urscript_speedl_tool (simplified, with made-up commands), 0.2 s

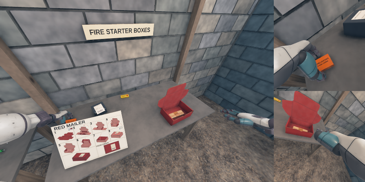R 606 533 293, -1 100 0, 3 0 100, 51, tips 75 112 84, 38 177 120, 6 189 125. L -634 752 490, 7 100 2, 22 1 -98, 76, tips 22 -10 153, 30 -107 155, 6 -106 154. Base. Camera 1553, 0 62 78, 100 0 0

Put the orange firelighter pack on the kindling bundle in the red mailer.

right: speedl(in_tool([0.000, 0.000, 0.000, 0.00, 0.00, 0.00]), a=5)
right: rq_move(147)
right: set_thumb([0.008, 0.001, 0.001])
right: set_index([0.000, 0.000, 0.000])
right: set_middle([0.000, 0.000, 0.000])
left: speedl(in_tool([0.003, -0.001, 0.002, 0.02, 0.01, -0.04]), a=5)
left: rq_move(120)
left: set_thumb([0.000, -0.056, 0.000])
left: set_index([0.000, 0.036, 0.000])
left: set_middle([0.001, 0.024, 0.000])
set_base([0.000, 0.000, 0.00])
